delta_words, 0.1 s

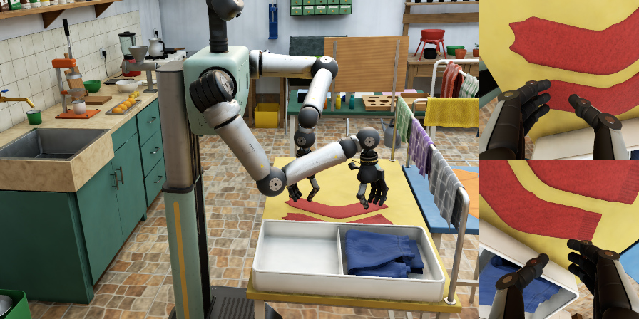R 431 756 1433, 10 99 -6, 81 -4 59, 30, tips 0 -26 145, 23 21 146, 0 22 147, -23 22 147. L 211 786 1555, 0 100 0, 87 0 -49, 29, tips 0 25 145, 23 -22 147, 0 -22 146, -23 -22 147. Base. Camera 869, -1 37 93, 100 4 0

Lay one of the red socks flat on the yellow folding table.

R right 19 down 24 away 18 tipaway 2 cw 5 tipleft 2 close 1t500501500i500500500m500501500r500501499 L left 13 down 13 near 7 cw 2 open 1t500500501i500501500m500500499r500499500 B500500500
